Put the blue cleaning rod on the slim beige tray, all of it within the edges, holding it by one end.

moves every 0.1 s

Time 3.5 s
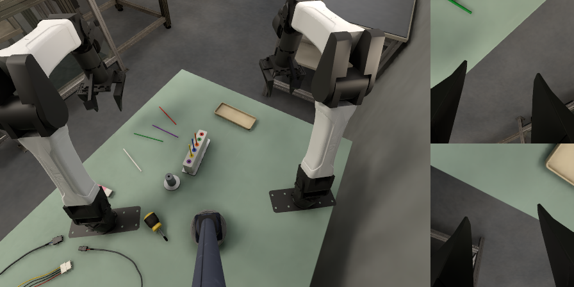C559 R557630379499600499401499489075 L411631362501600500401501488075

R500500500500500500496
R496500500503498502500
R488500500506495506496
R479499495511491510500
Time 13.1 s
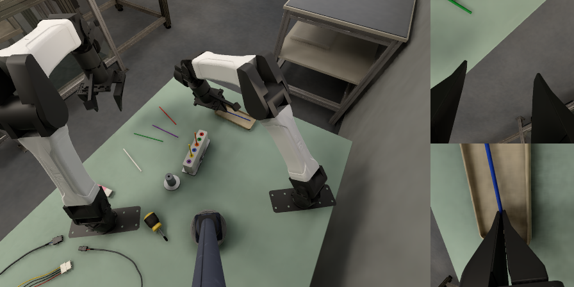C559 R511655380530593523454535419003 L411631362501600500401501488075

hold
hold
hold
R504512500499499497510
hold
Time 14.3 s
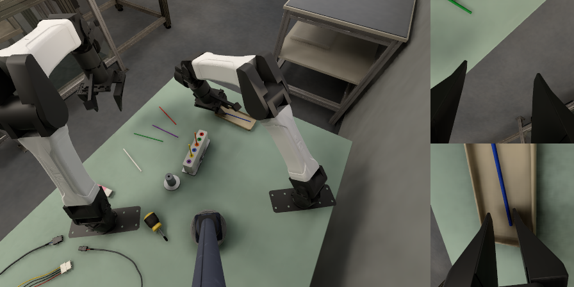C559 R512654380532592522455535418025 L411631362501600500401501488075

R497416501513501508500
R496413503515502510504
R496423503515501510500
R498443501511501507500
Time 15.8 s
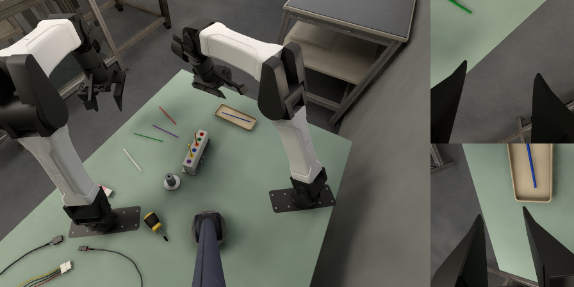C559 R511630381523591534450541424045 L411631362501600500401501488075

done
